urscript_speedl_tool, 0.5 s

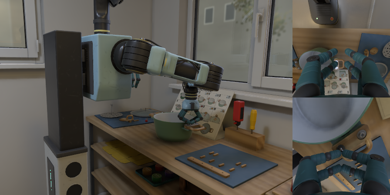R 224 330 1166, 0 100 0, 100 0 2, 0, tips 19 -8 110, 19 9 110, -19 7 108, -19 -6 108. L -82 156 1361, 0 100 0, -57 0 82, 16, tips 19 16 131, 19 -16 131, -19 -16 131, -19 16 131. Base. Camera 446, 0 16 99, 100 -1 0

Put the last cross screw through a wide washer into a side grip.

speedl(in_tool([0.004, -0.003, 0.004, 0.00, 0.00, 0.00]), a=5) # right
rq_move(255) # right
set_thumb([0.000, 0.000, 0.000]) # right
set_index([0.000, 0.000, 0.000]) # right
set_middle([0.000, 0.000, 0.000]) # right
set_ring([0.000, 0.000, 0.000]) # right
speedl(in_tool([0.000, 0.000, 0.000, 0.00, 0.00, 0.00]), a=5) # left
rq_move(219) # left
set_thumb([0.000, 0.000, 0.000]) # left
set_index([0.000, 0.000, 0.000]) # left
set_middle([0.000, 0.000, 0.000]) # left
set_ring([0.000, 0.000, 0.000]) # left
set_base([0.000, 0.000, 0.000])
